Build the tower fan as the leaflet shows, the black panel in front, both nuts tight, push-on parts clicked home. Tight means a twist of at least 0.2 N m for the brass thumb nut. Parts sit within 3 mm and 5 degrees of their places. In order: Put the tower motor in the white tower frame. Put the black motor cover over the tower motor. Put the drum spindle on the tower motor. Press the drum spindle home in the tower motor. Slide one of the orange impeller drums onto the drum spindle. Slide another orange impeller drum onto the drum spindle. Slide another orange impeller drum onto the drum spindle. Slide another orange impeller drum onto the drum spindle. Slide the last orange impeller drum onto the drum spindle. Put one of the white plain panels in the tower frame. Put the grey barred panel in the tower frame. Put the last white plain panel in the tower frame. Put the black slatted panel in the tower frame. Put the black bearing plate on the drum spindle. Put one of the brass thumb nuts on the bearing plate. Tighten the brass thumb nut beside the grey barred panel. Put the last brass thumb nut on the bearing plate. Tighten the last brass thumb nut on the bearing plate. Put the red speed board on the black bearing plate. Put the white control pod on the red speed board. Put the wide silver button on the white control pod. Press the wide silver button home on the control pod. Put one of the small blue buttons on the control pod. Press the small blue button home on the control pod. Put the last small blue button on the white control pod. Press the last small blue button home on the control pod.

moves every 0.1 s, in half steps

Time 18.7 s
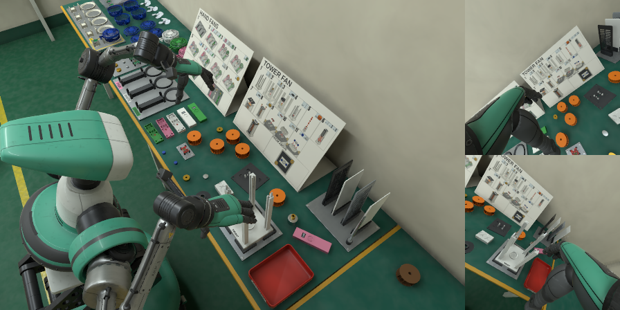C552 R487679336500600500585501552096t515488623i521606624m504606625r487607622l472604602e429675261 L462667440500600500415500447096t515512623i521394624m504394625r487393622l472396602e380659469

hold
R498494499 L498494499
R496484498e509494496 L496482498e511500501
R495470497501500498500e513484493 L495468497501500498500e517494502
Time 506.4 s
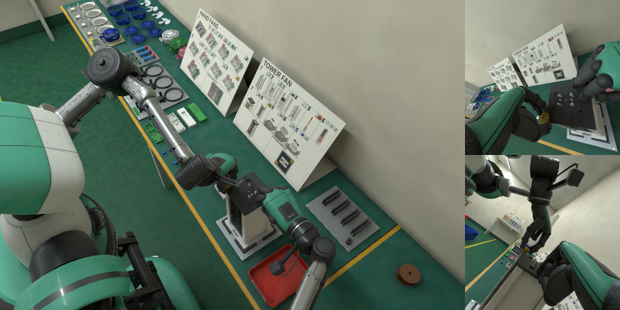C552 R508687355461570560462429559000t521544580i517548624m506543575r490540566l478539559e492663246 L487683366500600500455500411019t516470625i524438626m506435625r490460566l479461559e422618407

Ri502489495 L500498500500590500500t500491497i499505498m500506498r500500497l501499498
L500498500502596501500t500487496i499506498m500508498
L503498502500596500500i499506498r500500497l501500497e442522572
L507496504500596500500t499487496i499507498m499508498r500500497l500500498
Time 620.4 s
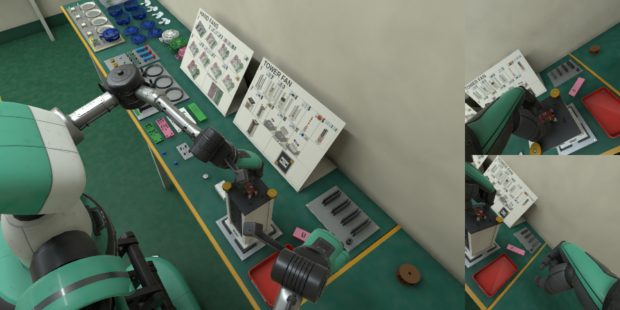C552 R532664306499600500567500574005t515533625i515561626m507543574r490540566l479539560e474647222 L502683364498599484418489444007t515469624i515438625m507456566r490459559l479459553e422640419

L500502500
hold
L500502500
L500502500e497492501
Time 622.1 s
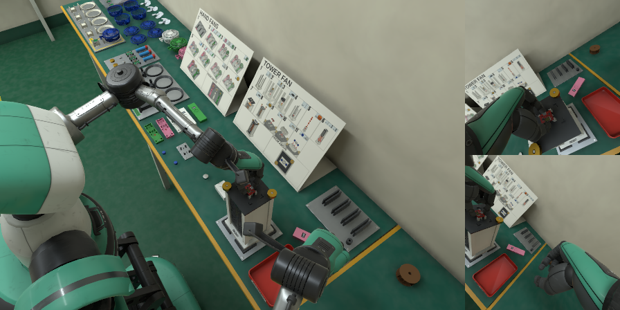C552 R532664306499600500567500574005t515533625i515561626m507543574r490540566l479539560e474647222 L502685364498599484418489444007t515469624i515438625m507456566r490459559l479459553e422639419

L500502500
hold
L500500500
hold
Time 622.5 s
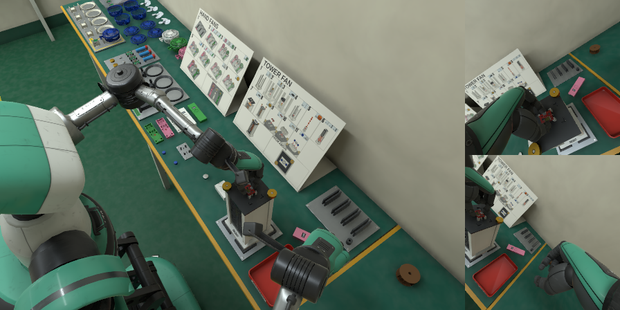C552 R532664306499600500567500574005t515533625i515561626m507543574r490540566l479539560e474647222 L502685364498599484418489444007t515469624i515438625m507456566r490459559l479459553e422639419

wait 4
Lt501492498
Lt501496499i501504499
Lt500501500i500499500
L500498500
Lt500501500i500498500
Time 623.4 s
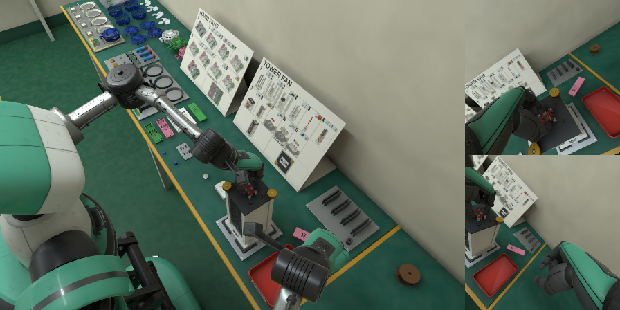C552 R532664306499600500567500574005t515533625i515561626m507543574r490540566l479539560e474647222 L502685364498599484418489444009t515471625i515436625m507456566r490459559l479459553e422639419

Lt500502500i500498500
Lt500503500i500497500
Lt500508500i499493500m500500502r500500502l500501502
Lr500502503
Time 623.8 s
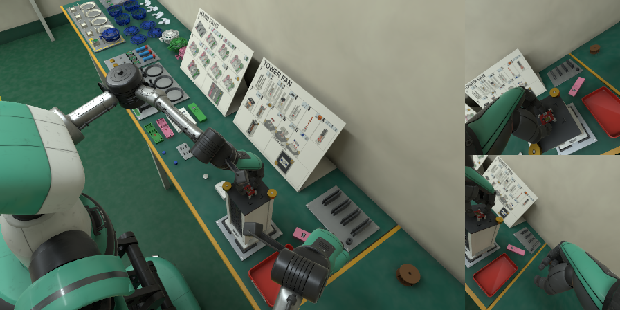C552 R532664306499600500567500574005t515533625i515561626m507543574r490540566l479539560e474647222 L502685364498599484418489444015t515475625i515432625m507456567r491459559l479460553e422639419

Lm500500502r500502503l501502503
Lt500501500i500498500m500500502r500500502l501502503
Lm500500502r500500502l500500502
Lm500500502r500500502l500500502
Lm499500505r500500502
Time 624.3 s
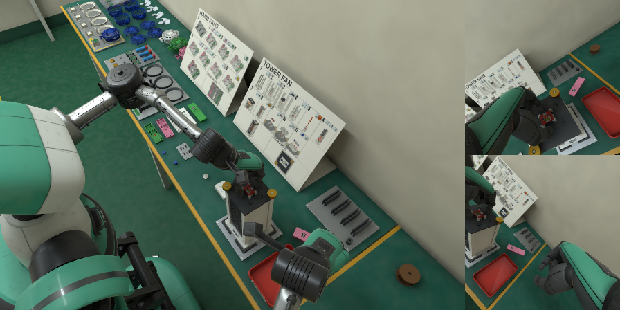C552 R532664306499600500567500574005t515533625i515561626m507543574r490540566l479539560e474647222 L502685364498599484418489444022t515479625i515428626m507456570r491461563l479461557e422639419

Ll500500502
Lm500500502r499499501
L498498499m500500501r499499501l500499501
L498486499r500499501
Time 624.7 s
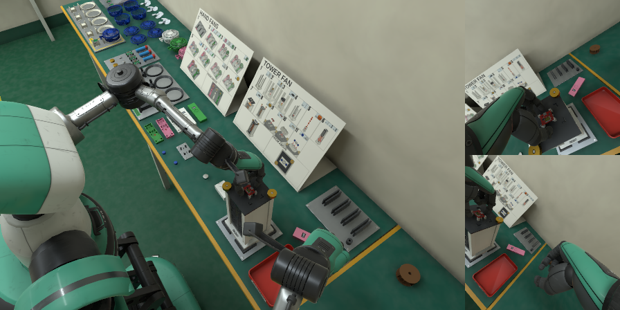C552 R532664306499600500567500574005t515533625i515561626m507543574r490540566l479539560e474647222 L502685364498599484418489444022t515479625i515427626m506456574r490460565l479461559e422639419

L500468500
L500458500
L498454499
L498466499
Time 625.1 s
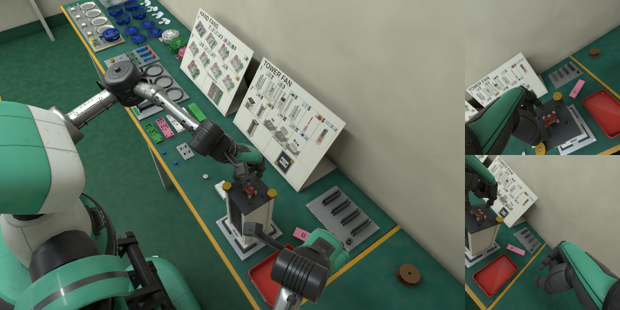C552 R532664306499600500567500574005t515533625i515561626m507543574r490540566l479539560e474647222 L502676364498599484418489443022t515479625i515427626m506457574r490460566l479461560e422636418

hold
L500496500
hold
hold
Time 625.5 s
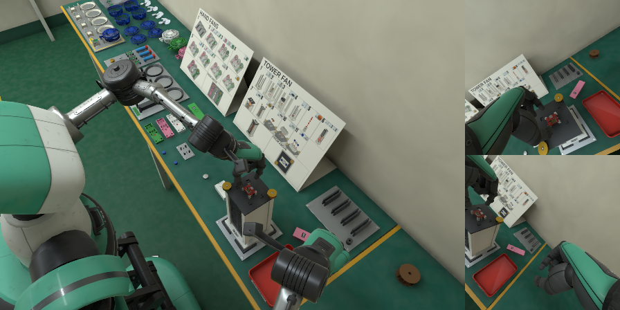C552 R532664306499600500567501574005t515533625i515561626m507543574r490540566l479539560e474647222 L502675364498599484418489444022t515479625i515427626m506457574r490460566l479461560e422635418

L500496500
L500482500
L498470499
L498476499
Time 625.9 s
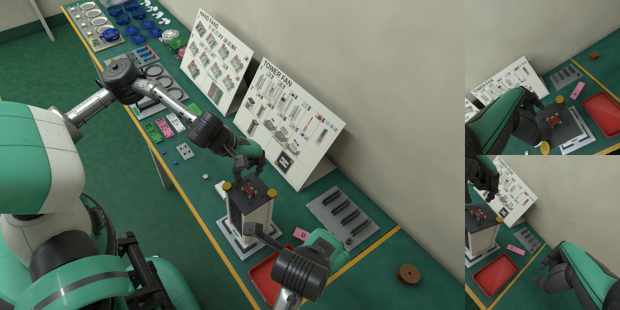C552 R532664306499600500567500574005t515533625i515561626m507543574r490540566l479539560e474647222 L502671364498599484418489443022t515479625i515427626m506457574r490460566l479461560e422634417

hold
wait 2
Lt500501500i500499500
Lt500508501i501490501m499499511
Lt500520501i502480501m499487533
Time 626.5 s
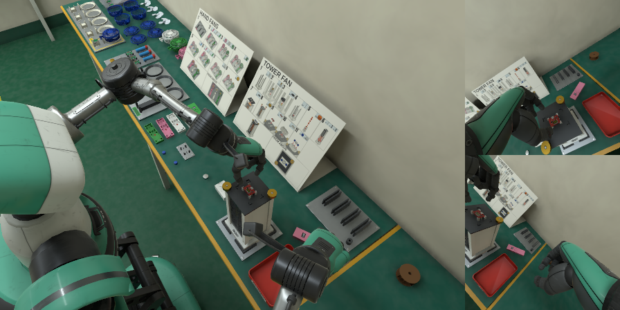C552 R532664306499600500567500574005t515533625i515561626m507543574r490540566l479539560e474647222 L502670364498599484418489443026t515481625i515424626m506457577r490460566l479461560e422634417

Lt500528499i505476500m499456547
Lt501525497i507479498m501443536
Lm501458514
Li503495498m501477501
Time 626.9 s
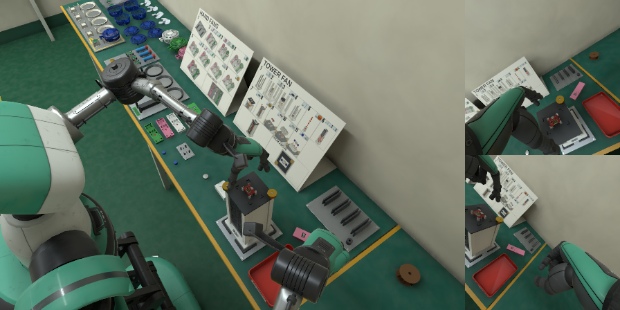C552 R532664306499600500567500574005t515533625i515561626m507543574r490540566l479539560e474647222 L502670364498599484418489443096t515511623i522397625m506403626r490460566l479461560e422634417

hold
hold
Li501496499m500498500
L501500503t500493502i501499500m500502500
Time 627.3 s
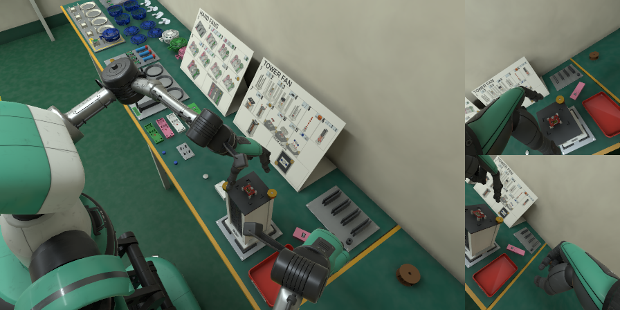C552 R532664306499600500567500574005t515533625i515561626m507543574r490540566l479539560e474647222 L502670364498599484418489443096t516512623i523398625m506394625r490460566l479461560e422634417

L506506520501510498500t499490502i501505500m500508500
L511514543502524497500i500510500m500512500
L513518558504534498500t500495500i500503500m500505500e468516539
L515518562504536498500t500497500i500503500m500505500
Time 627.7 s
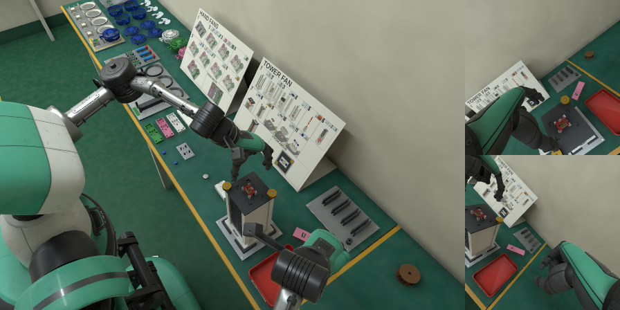C552 R532664306499600500567500574005t515533625i515561626m507543574r490540566l479539560e474647222 L504673371497599486410491457083t515502625i524405626m506404625r490460566l479461560e418636422

L513520558502534497500t500499500i500499500m501500500
L510524551502534497500t500497501i500503500m500503500r500500499l500500499
L506526549503534495500t500500499i500499500m500501500r499500500l501500500
L503528547503534495500t500500499l501500500
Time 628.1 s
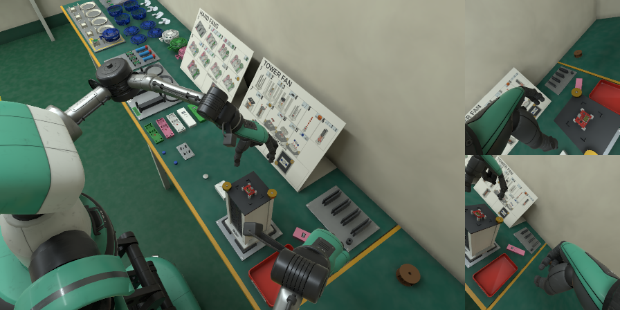C552 R532664306499600500567500574005t515533625i515561626m507543574r490540566l479539560e474647222 L506678383496599489402494481079t515500625i524406626m506406625r490460565l479461559e412642429

L496532543503536495500t500496500i500502500m500503500r500500499l500500499
L494534539504536498500t500499500i500502500m500501500r500500501l500500501
L490538534504534498500r500500501l500500501
L488540530502534497500m500499500
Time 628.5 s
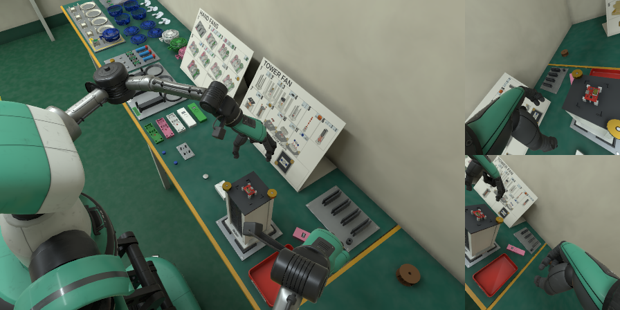C552 R532664306499600500567500574005t515533625i515561626m507543574r490540566l479539560e474647222 L505685392496600493400497507077t515499624i524407626m506408625r490460566l479461560e406648433

L484544525502534497500t500501500m500499500e473524516
L480546523503534495500e474522514
L476548518505536496500
L471552515504536498500
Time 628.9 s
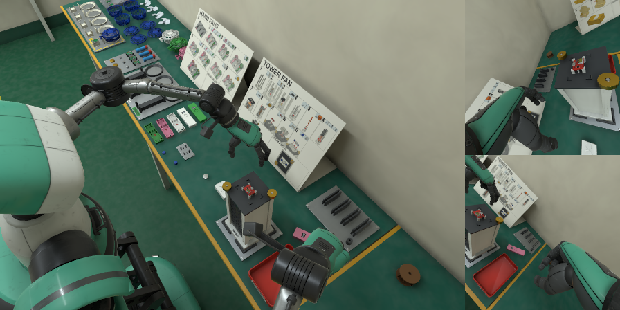C552 R532664306499600500567500574005t515533625i515561626m507543574r490540566l479539560e474647222 L500695397498600496406499533078t515500624i524407626m506407625r490460566l479461560e401654436

L471552512502534497500
L469554511502534497500
L467554510504536498500
L469554508504536498500
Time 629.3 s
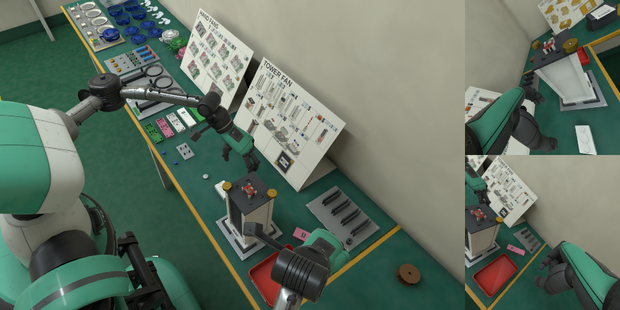C552 R532664306499600500567500574005t515533625i515561626m507543574r490540566l479539560e474647222 L494707399499600499418500557078t515500624i524407626m506407625r490460566l479461560e395661438

L469554511504534498500
L469556511502534497500
L467556510502534497500e484520502
L467558510504534498500
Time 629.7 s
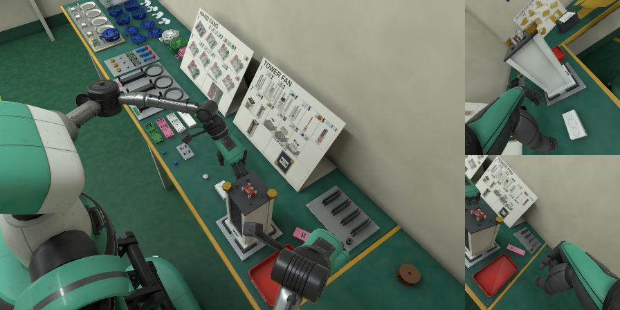C552 R532664306499600500567500574005t515533625i515561626m507543574r490540566l479539560e474647222 L487719401502600501435501576078t515500624i524407626m506407625r490460566l479461560e391666438

L478556508503526499500
L488552504501514498500
L494534501
L497514501500502500500
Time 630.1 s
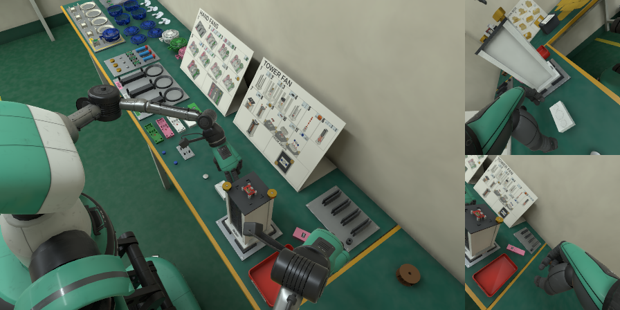C552 R532664306499600500567500574005t515533625i515561626m507543574r490540566l479539560e474647222 L484730402503600502445500583078t515500624i524407626m506407625r490460566l479461560e390671437

hold
hold
hold
L490514489
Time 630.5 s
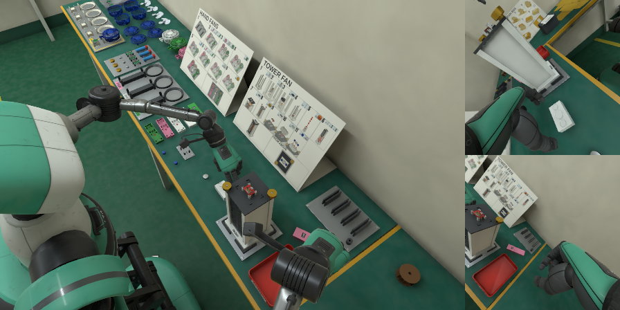C552 R532664306499600500567500574005t515533625i515561626m507543574r490540566l479539560e474647222 L484730402503600502445500584078t515500624i524407626m506407625r490460566l479461560e391671437

L482532479502498501500
L482540479
L488536485
L494534494
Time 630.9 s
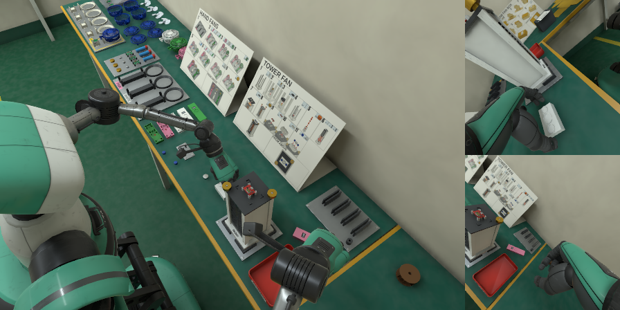C552 R532664306499600500567500574005t515533625i515561626m507543574r490540566l479539560e474647222 L480738398502600502445499583078t515500624i524407626m506407625r490460566l479461560e389674437

L498530499
L500518500
hold
hold
hold
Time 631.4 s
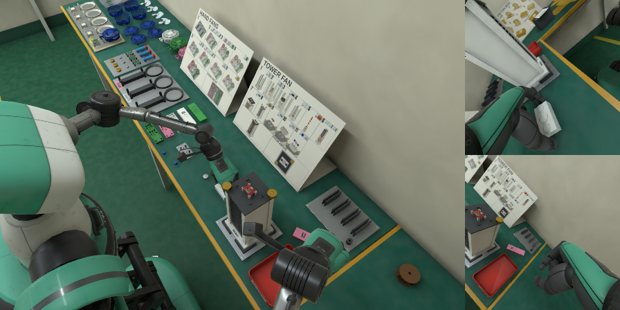C552 R532664306499600500567500574005t515533625i515561626m507543574r490540566l479539560e474647222 L480742398503600502445499583078t515500624i524407626m506407625r490460566l479461560e389676436

Lt500495500i500503500m500505500
L497498501498500499500
Lt500495500i500503500m500505500
Lt500495500i500503500m500505500
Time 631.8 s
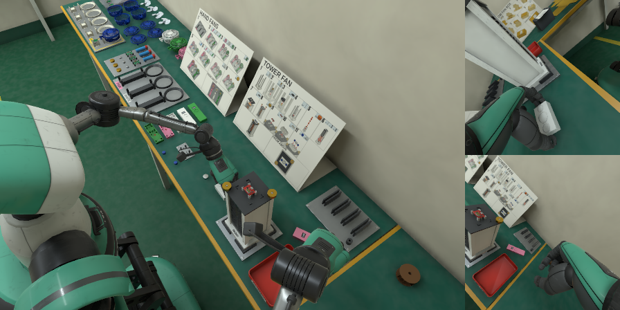C552 R532664306499600500567500574005t515533625i515561626m507543574r490540566l479539560e474647222 L480741398503600502445500583068t515495624i524410626m506412625r490460566l479461560e388676436

L500500500t500495500i500503500m500505500
Lt500496500i500503500m500505500
Lt500501500i500503500m500501500
Li500503500
Li500504500
hold
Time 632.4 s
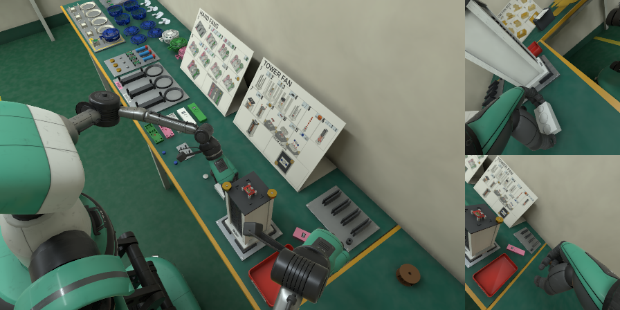C552 R532664306499600500567500574005t515533625i515561626m507543574r490540566l479539560e474647222 L480742398503600502445500583063t515493624i524416626m506415625r490460566l479461560e388676436

Li500504500
Lt500492500i500502500m500504500r500500499l500500499
Lt501478498i499508499m500510498r500500497l500500497
Lt502466494i499514498m500515496l501500497
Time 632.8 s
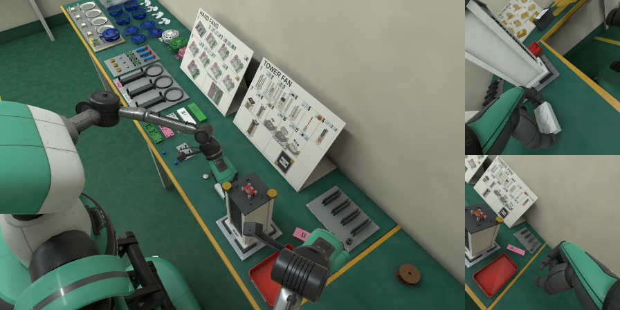C552 R532664306499600500567500574005t515533625i515561626m507543574r490540566l479539560e474647222 L480742398503600502445500583059t515491624i524417626m506417625r490460564l478461558e388676436

Lt502465493i499517498m500517496r500500497
Lt502464492i499519497m500519495r500500497l501499497
hold
Lr500500497l500500498
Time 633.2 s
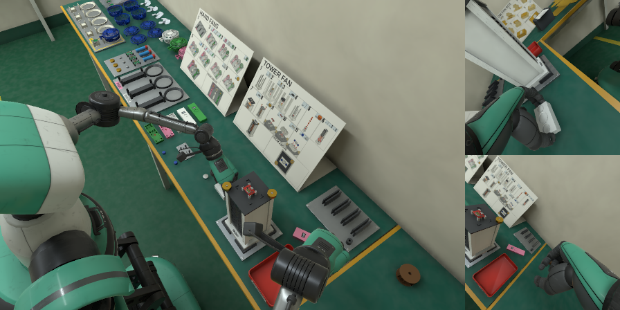C552 R532664306499600500567500574005t515533625i515561626m507543574r490540566l479539560e474647222 L480742398503600502445500583058t515490624i524418625m507417625r490460561l479460555e388676436

Lt503464492m499519496r500499497l500500498
Lt504464493
hold
Lt504464492
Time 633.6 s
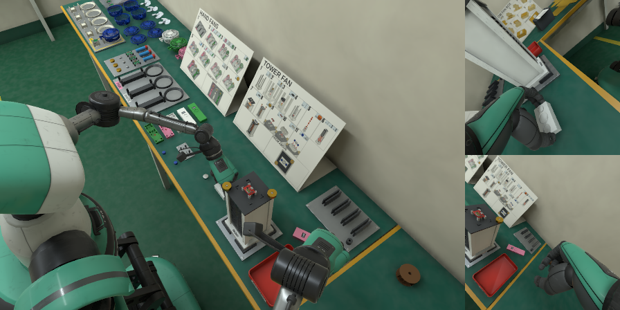C552 R532664306499600500567500574005t515533625i515561626m507543574r490540566l479539560e474647222 L480742398503600502445500583058t516490625i524418625m507418625r490459558l479460553e388676436

Lm499518496
Lt502464492
hold
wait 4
L498482499e501486506
